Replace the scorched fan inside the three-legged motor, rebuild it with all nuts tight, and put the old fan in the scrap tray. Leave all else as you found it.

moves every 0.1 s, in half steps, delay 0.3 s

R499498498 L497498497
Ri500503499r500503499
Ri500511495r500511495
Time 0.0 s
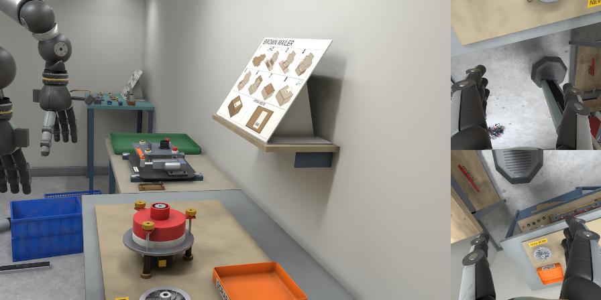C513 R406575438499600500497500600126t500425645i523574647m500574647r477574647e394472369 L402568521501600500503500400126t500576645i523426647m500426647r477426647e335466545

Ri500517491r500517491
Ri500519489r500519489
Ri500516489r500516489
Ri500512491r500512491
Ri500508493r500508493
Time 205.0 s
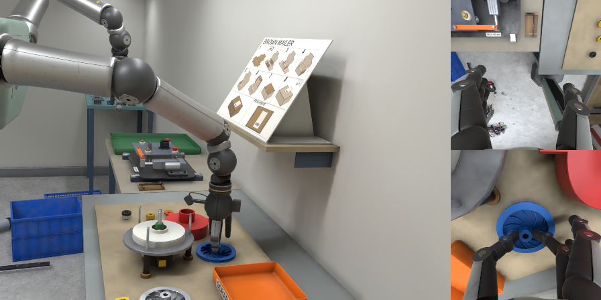C513 R507632527500600500512500599021t500479645i523578645m500518647r477579644e455522487 L410561657501600500524500403126t500576645i523426647m500426647r477426647e339459665

R471436486500496500500t500489500i500514492m500512500r500517490
R445426474499490502500t500488500i500517490m500513500r500516490
R422420466501486502500t500488500i500513491m500512500r500513491
R409422460502482501500t500488500i500510492m500511500r500509493e479434411
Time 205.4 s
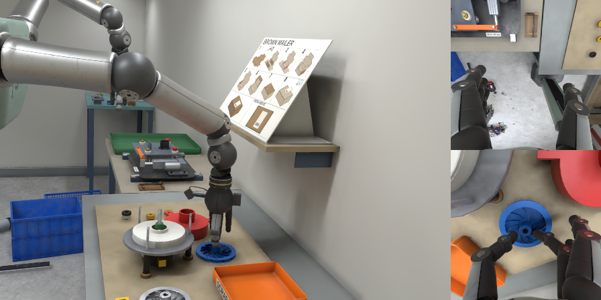C513 R506625527501600500512500599032t500474645i523583643m500523647r477584642e455515482 L410561657501600500524500403126t500576645i523426647m500426647r477426647e339459665

R404422457500482500500t500487500m500511500
R406428457499482502500t500490500i500507494m500510500r500503497
R413438463499482502500t500494500
R424454466499484502500i500504496m500503500r500501499
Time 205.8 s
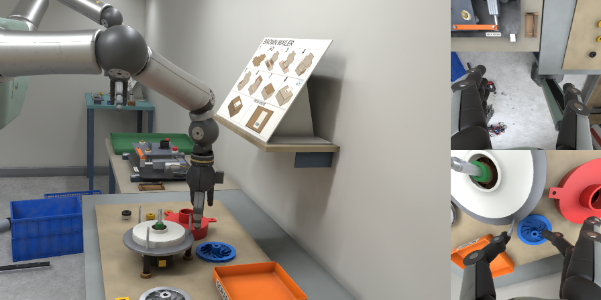C513 R490608519501600500500500600059t500461645i523597634m500538647r477600631e450501461 L410561656501600500524500403126t500576645i523426647m500426647r477426647e339459665

R446480477499490504500i500502498r500501500
R469502485
R487508494499498502500
hold
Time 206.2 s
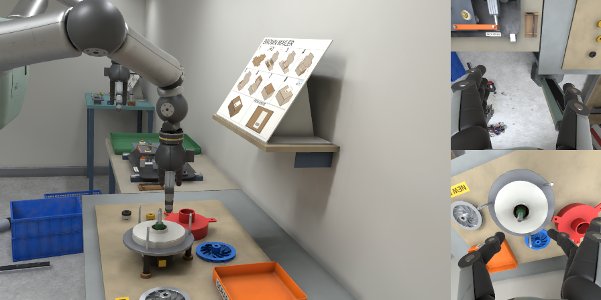C513 R472596512501600500488500599074t500453645i523602630m500545647r477602629e444496448 L410561657501600500524500403126t500576645i523426647m500426647r477426647e340459665

hold
R496498499
Rt500499500m500501500
Rt500490500m500509500
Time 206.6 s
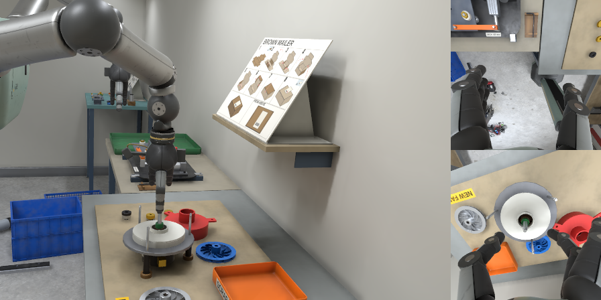C513 R470597511500600500486500599074t500453645i523603629m500545647r477603629e444496448 L410561657501600500524500403126t500576645i523426647m500426647r477426647e340459665

Rt500471497m500528498
Rt500457489m500543490r500500499
Rt500456481m500542484r500500499
Rt500468482m500531484r500500499
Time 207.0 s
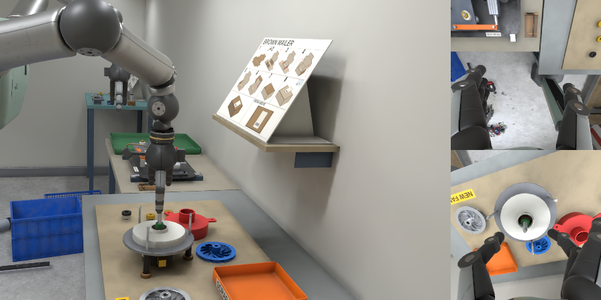C513 R470597511500600500486500599094t500444645i523603629m500556647r477603629e444496448 L410561657501600500524500403126t500576645i523426647m500426647r477426647e340459665

Rm500517489r500503497
Rt500491493
hold
Rt500494494
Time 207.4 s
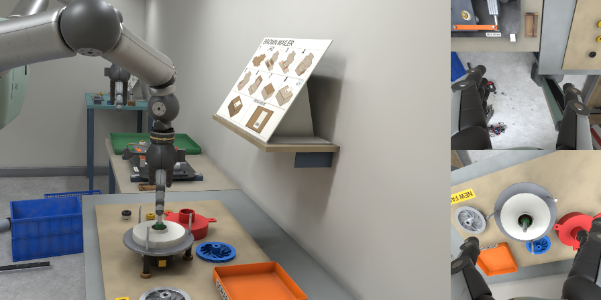C513 R470597511500600500486500599126t500405631i523603629m500600631r477599633e444496448 L410561657501600500524500403126t500576645i523426647m500426647r477426647e340459665

hold
R498504499t500501501i500498501m500498501r500501498
R498526499t500505505i500494504m500494504r500496501
R498550499t500509508i500490505m500491505r500493502e511522511
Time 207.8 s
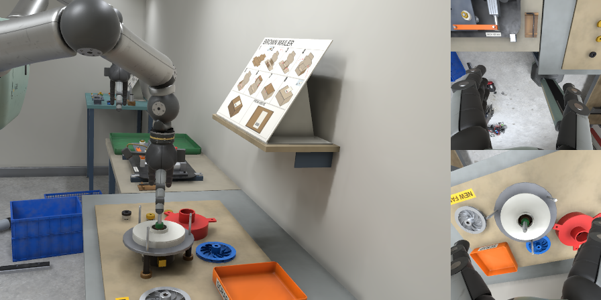C513 R470597511500600500486500599126t500398625i523603629m500602629r477600632e444496448 L410561657501600500524500403126t500576645i523426647m500426647r477426647e340459665

R498556499t500511509i500489506m500489507r500491504e512522516
R501552498t500512510i500490506m500489508r500493503e511526513
R498544499t500512509i500491506m500489508r500493505
R497538497t500511508i500490507m500494504r500491506
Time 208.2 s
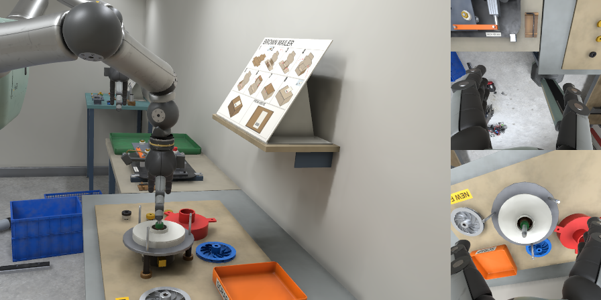C513 R470604511500600500486500599126t500403630i523594634m500595633r477593635e446500450 L410561657501600500524500403126t500576645i523426647m500426647r477426647e340459665

R498530499t500506504i500495504m500493504r500495504
R499522498t500505503i500495504m500495503r500494504
R499516498t500504502i500498501m500498501r500499501
R498510499t500510505i500495502m500495502r500495502
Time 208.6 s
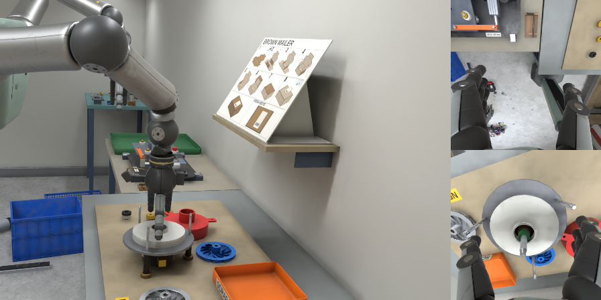C513 R470615511500600500486500599126t500417641i523582642m500583641r477583641e447505451 L410561657501600500524500403126t500576645i523426647m500426647r477426647e340459665

Rt500501500i500498500m500499501r500498501
Rr500498501
Ri500501500
R499498498
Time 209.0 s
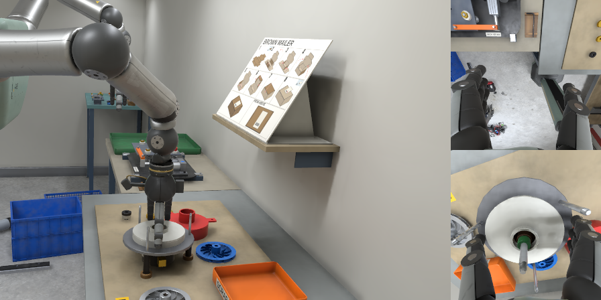C513 R470617511500600500486500599126t500422644i523579644m500579643r477580643e448507452 L410561657501600500524500403126t500576645i523426647m500426647r477426647e340459665

Rt500499500m500497502r500499501
Rt500504503i500496502m500493503r500495503
Rt500507503i500493503m500490502r500492503
Rt500511502i500490502m500489501r500490502
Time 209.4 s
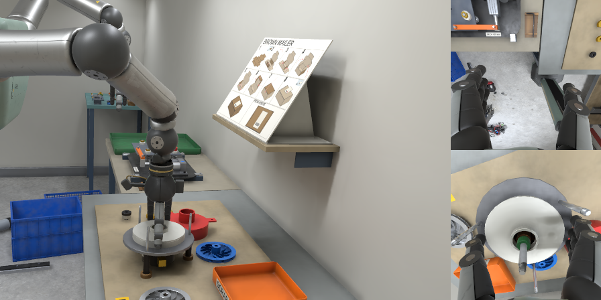C513 R470617511500600500486500599126t500420642i523579644m500579644r477579644e448507451 L410561657501600500524500403126t500576645i523426647m500426647r477426647e340459665

Rt500511501i500489501m500489500r500489501
Rt500497499m500500501r500495500
Rt500494498i500495500r500501500
Rt500506503i500499501m500494502r500499501
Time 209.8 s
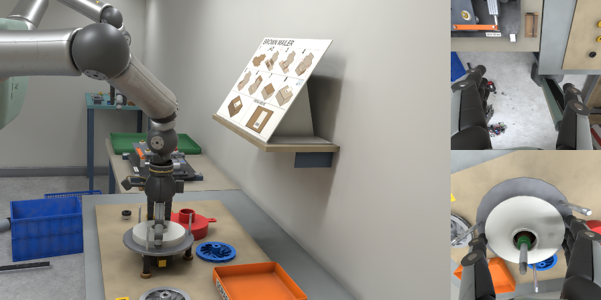C513 R470617511500600500486500599126t500426644i523569647m500570645r477568647e448507451 L410561657501600500524500403126t500576645i523426647m500426647r477426647e340459665

Rt500514505i500496501m500490501r500495501
Rt500521506i500493502m500488501r500491502
Rt500520506i500491502m500487502r500491502
hold
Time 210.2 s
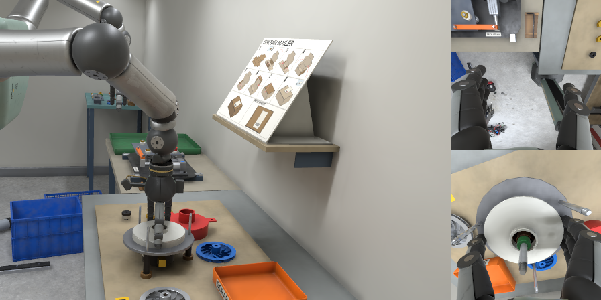C513 R470617511500600500486500599126t500424644i523566647m500569646r477567647e448507451 L410561657501600500524500403126t500576645i523426647m500426647r477426647e340459665

Rm500486503
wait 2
R498480499
R498458499
R499438498
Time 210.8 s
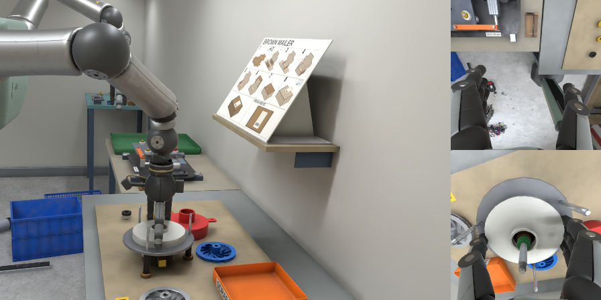C513 R470617511500600499486501599126t500425644i523565647m500568646r477566647e448507452 L410561657501600500524500403126t500576645i523426647m500426647r477426647e340459665

R497428497e488458490
R498420499
R495420505
R483426524500504500500
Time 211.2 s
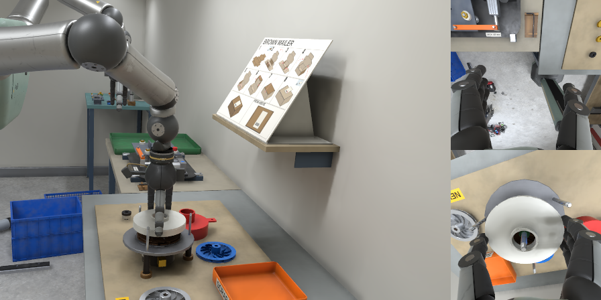C513 R470605511500600500486500599126t500425644i523565647m500568646r477566647e445500449 L410561656501600500524500403126t500576645i523426647m500426647r477426647e340460665

R468434549500510500500
R455448572500514500500e510456559
R446466589500516500500e513452578
R445496593500516500500e519478586
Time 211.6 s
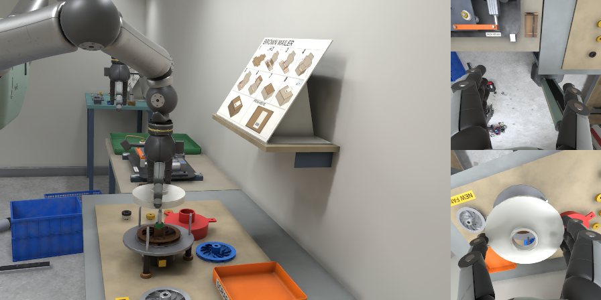C513 R465588519500600500491500600126t500425644i523565647m500568646r477566647e444492451 L410561656501600500524500403126t500576645i523426647m500426647r477426647e340460665

R446528589500516500500e526512586
R455560572502514501500t500518505m500485504e527536580
R464586554502510501500
R475602537502506501500
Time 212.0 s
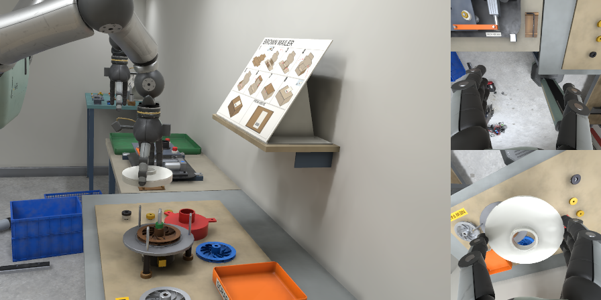C513 R455588536500600499502501600126t500425644i523565647m500568646r477566647e448487468 L410561657501600500524500403126t500576645i523426647m500426647r477426647e340459665

R483606522500504500500
R487606515
R492600508502502499500
R495586503
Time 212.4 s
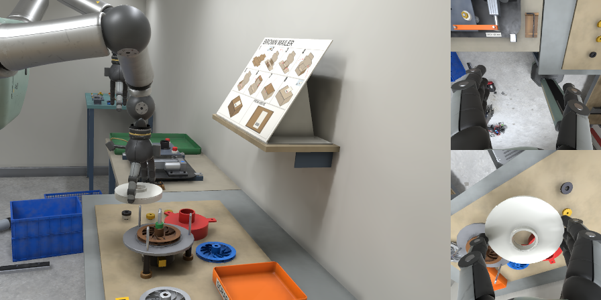C513 R449609546500600499508501600125t500425644i523564647m500568647r477566647e453501482 L410561657501600500524500403126t500576645i523426647m500426647r477426647e340459665

R496572499
R499550498500500500500
R499534498
R499520498
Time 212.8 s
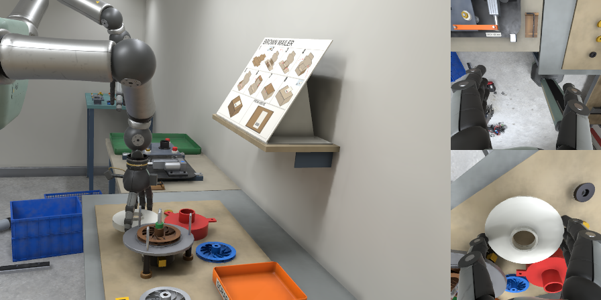C513 R448630548500600500509500600125t500425644i523564647m500568647r477566647e455515486 L410561657501600500524500403126t500576645i523426647m500426647r477426647e340459665

R499510498
R499502498
hold
hold
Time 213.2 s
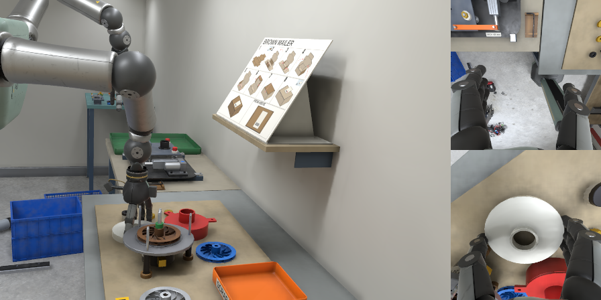C513 R448634548500600499509501600126t500425644i523564647m500568647r477565647e455519488 L410561657501600500524500403126t500576645i523426647m500426647r477426647e340459665

Rt500513504i500495501m500489502r500494501
R499500498t500504502i500498501m500496501r500498501
R499498498t500499500i500501500m500501500r500501500
hold
Ri500501500m500501500r500501500
R498496499t500500501i500502500m500501500r500501500
R498494499t500498500i500503500m500503500r500503500
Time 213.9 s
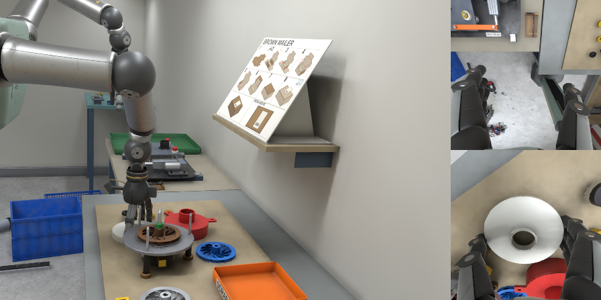C513 R448634547500600499509501600126t500422643i523565647m500569646r477566647e455519488 L410561657501600500524500403126t500576645i523426647m500426647r477426647e340459665

R499490498t500495498i500509499m500507499r500509499
R499472498t500494496i500513496m500509497r500512496
R499456498t500493495i500513494m500510495r500512494
R497468497t500496496
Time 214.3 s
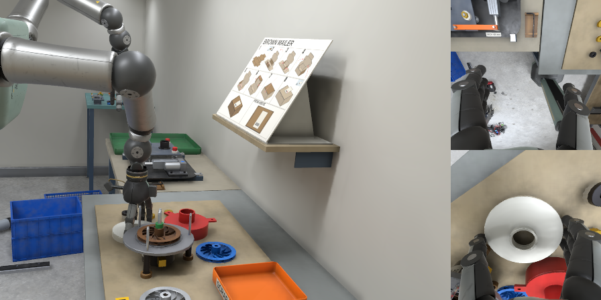C513 R448633548500600500509501600126t500420643i523570647m500573646r477571647e455518487 L410561657501600500524500403126t500576645i523426647m500426647r477426647e340459665

R499486498t500499498
Ri500502499
Rt500500501
hold
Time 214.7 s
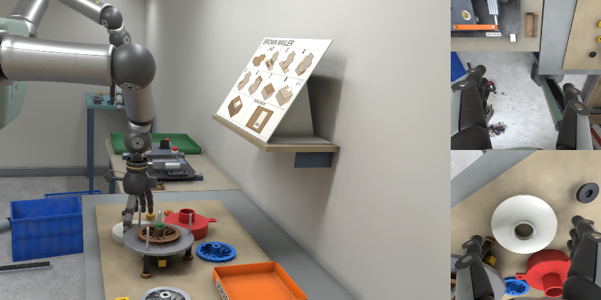C513 R448627548500600500509500600126t500416639i523583641m500583641r477583641e455515486 L410561657501600500524500403126t500576645i523426647m500426647r477426647e340459665

hold
hold
Rt500502501i500503499m500498501r500503499
Rt500504503i500510495m500495503r500510495
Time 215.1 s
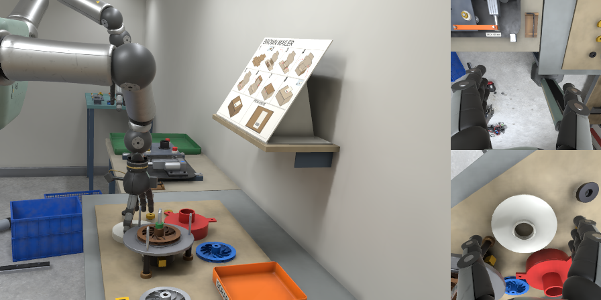C513 R448627548500600500509500600126t500415640i523583641m500583641r477583641e455515486 L410561657501600500524500403126t500576645i523426647m500426647r477426647e340459665

Rt500507504i500515491m500493504r500516491
Rt500508504m500492504r500512492
Ri500508495m500495503r500509494
Ri500505496m500497502r500505496
Ri500504497r500504497
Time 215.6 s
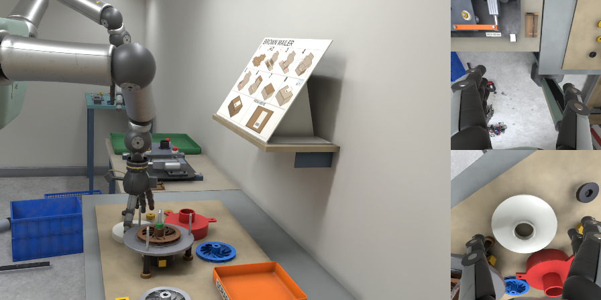C513 R448627548500600500509500600126t500422644i523598633m500576645r477598633e455515486 L410561657501600500524500403126t500576645i523426647m500426647r477426647e340459665

hold
R499496498t500502500m500498500
R499478498t500506500m500494500
R499454496t500508500m500491500e498466493
R501428490t500510500m500490500e497448482
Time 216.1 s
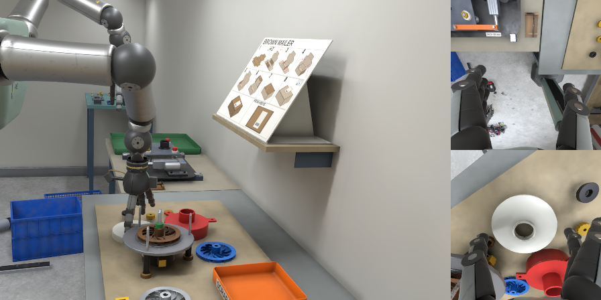C513 R448627548500600500509500600126t500425645i523603629m500574647r477603629e455515486 L410561657501600500524500403126t500576645i523426647m500426647r477426647e340459665

R506408485500498500500t500511500m500490500e494438471
R516392471500494500500t500509500m500490500e488428453
R524390453500492500500t500507500m500490500e481432441
R535400433500488500500t500506500m500489500e476438423
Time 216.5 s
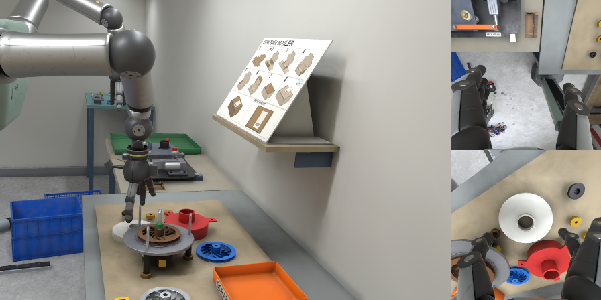C513 R449610546500600500508500600105t500437645i523603629m500560647r477603629e454504482 L410561657501600500524500403126t500576645i523426647m500426647r477426647e340459665

R547422415499486502500t500506500m500489500e470450413
R557450400499484502500t500507500m500489500
R561480394498482499500t500508500m500495500
R554510405498484499500t500509500m500495500
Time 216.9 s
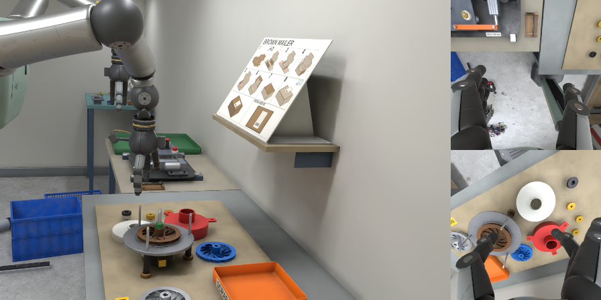C513 R459590530500600500498500600085t500444645i523603629m500547647r477603629e448491465 L410561657501600500524500403126t500576645i523426647m500426647r477426647e340459665

R540530424500488500500t500509500
R523538455500492500500t500502500m500499500
R509534482t500501499i500499501m500492499r500499501
R502520494t500498500i500499500m500499500r500499500
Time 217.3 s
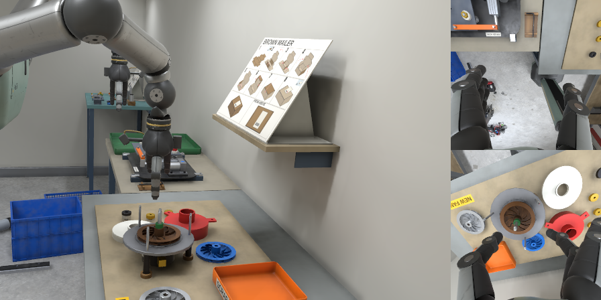C513 R469592513500600500488500599072t500452645i523603629m500542647r477603629e443492449 L410561656501600500524500403126t500576645i523426647m500426647r477426647e340459665

Rt500502500
Rt500504500r500501499
hold
Rt500500499
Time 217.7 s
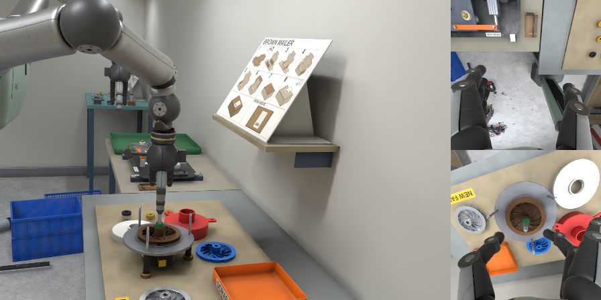C513 R470597510500600500487500599069t500453645i523599632m500539647r477599632e444495448 L410561657501600500524500403126t500576645i523426647m500426647r477426647e340459665

Rt500505500i500503497m500491499r500502498
Rt500502500i500502498m500501500r500503497
hold
R499502498t500501500i500506495m500498500r500503497e502496507
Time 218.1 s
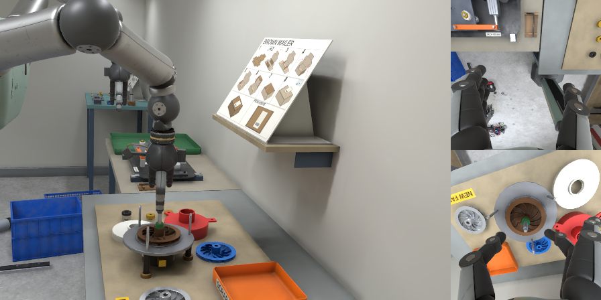C513 R470597510500600500487500599065t500456645i523598634m500538647r477600631e444495448 L410561656501600500524500403126t500576645i523426647m500426647r477426647e340459665

R499522498t500505500m500492500
R498542499t500508500m500489500
R499550498t500511500m500488500
R499542498t500512500m500488500r500503497
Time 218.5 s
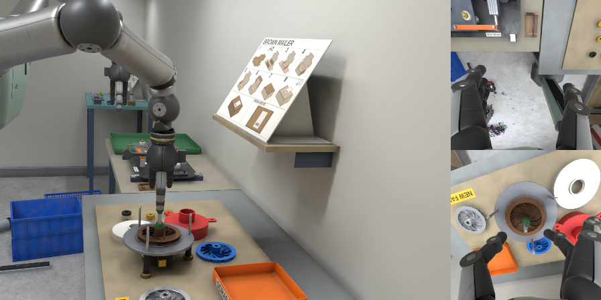C513 R470600510500600500487500599057t500459645i523601631m500534647r477600632e444495448 L410561657501600500524500403126t500576645i523426647m500426647r477426647e340459665

R498532499t500512500m500488500
R498524499t500512500m500488500
R498518499t500512500m500495500
R498510499t500512500m500494500
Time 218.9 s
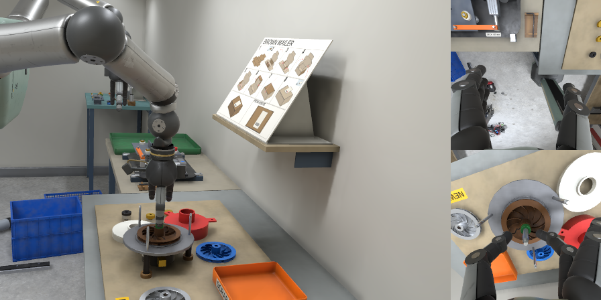C513 R470609510499600500487500599033t500470645i523603629m500522647r477599632e446501450 L410561657501600500524500403126t500576645i523426647m500426647r477426647e340459665

Rt500502499m500495499r500503497
Rt500504498i500498502m500488496r500501499
R497500497t500508496i500495505m500482492r500498501
Rt500511496i500492507m500482492r500496504
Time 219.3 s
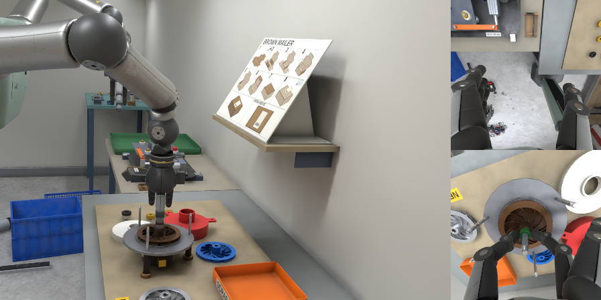C513 R470611511500600500487500599016t500481645i523603629m500515647r477599632e447502450 L410561657501600500524500403126t500576645i523426647m500426647r477426647e340459665

Rt500511496i500493506m500482492r500495504
Ri500494505r500496503
Ri500494504r500496503
Ri500495503
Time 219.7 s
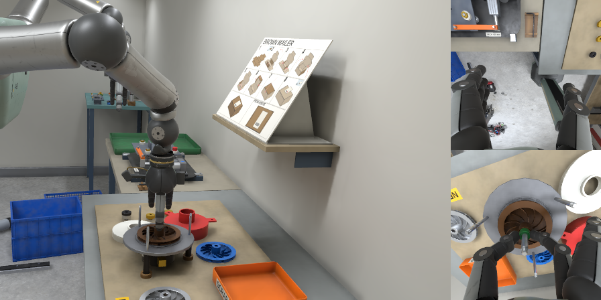C513 R470611511500600500487500599014t500481644i523596635m500513646r477594637e446503450 L410561657501600500524500403126t500576645i523426647m500426647r477426647e340459665

R499494498
R499476498i500494503r500498501
R499452498i500493504e494472500
R499430498i500493504e488458497
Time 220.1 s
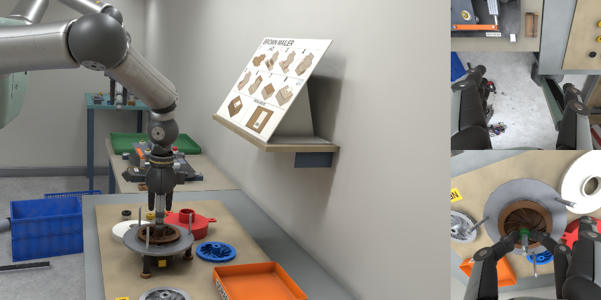C513 R470611511500600500487500599014t500481644i523589639m500513646r477590639e446502450 L410561657501600500524500403126t500576645i523426647m500426647r477426647e340459665

R504424501i500494503r500497501
R539448515500508500500r500496502
R578482532500516500500i500497501r500495503
R602512545500520500500i500497501r500495503
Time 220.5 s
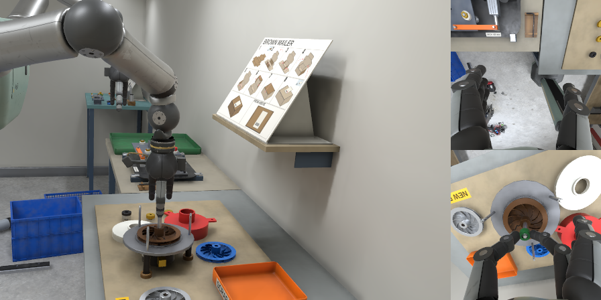C513 R471598511500600500487500599014t500481644i523582644m500513646r477587641e444495448 L410561657501600500524500403126t500576645i523426647m500426647r477426647e340459665

R609534547500522500500e537526600
R600554543498522499500
R591566538499520498500
R565574527501514498500
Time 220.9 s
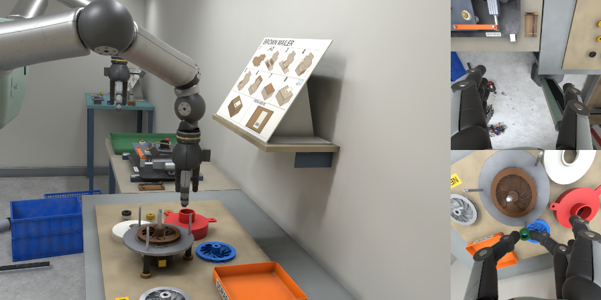C513 R491599519499600500501500600014t500481644i523578645m500513646r477582644e450497464 L411561657501600500524500403126t500576645i523426647m500426647r477426647e340459665

R539576515501508498500
R519562505501504496500
R506544500
R501522498
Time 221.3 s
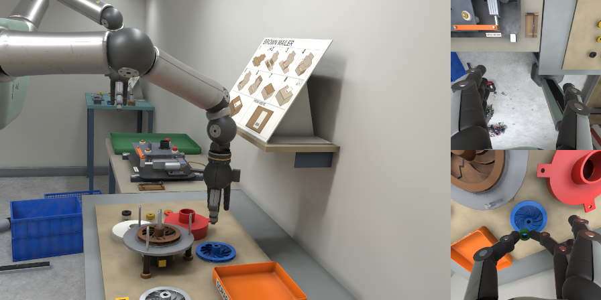C513 R507617527499600499513501599014t500481644i523577645m500513646r477581644e455510483 L410561657501600500524500403126t500576645i523426647m500426647r477426647e339459665

R497508497500500500500
hold
hold
hold
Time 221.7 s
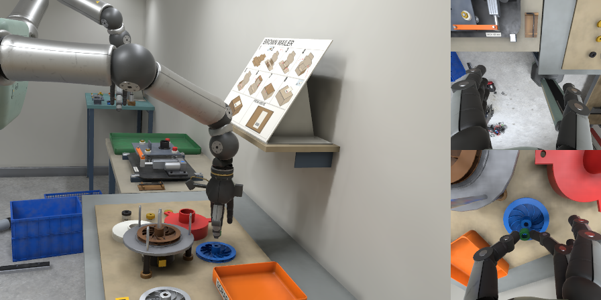C513 R508621527500600500513500599014t500481644i523577645m500513646r477581644e455515485 L410561657501600500524500403126t500576645i523426647m500426647r477426647e339460665

R498510499
R498522501
R496528501
R498522501
R498518499
